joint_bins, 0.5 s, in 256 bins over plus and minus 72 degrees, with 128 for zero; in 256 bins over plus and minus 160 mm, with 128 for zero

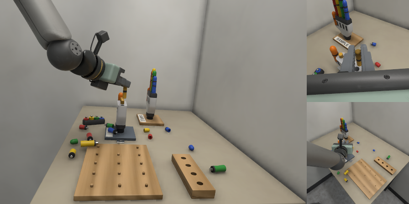R joints 36 33 25 121 102 47 26, 605 41 184, 66 67 -35, 71 -70 0, 10. Torso joints 499. Base. Camera 577 -678 281, 17 96 -20, 98 -15 10

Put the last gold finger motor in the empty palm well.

127 131 128 130 131 128 122 1 128 128 128 128
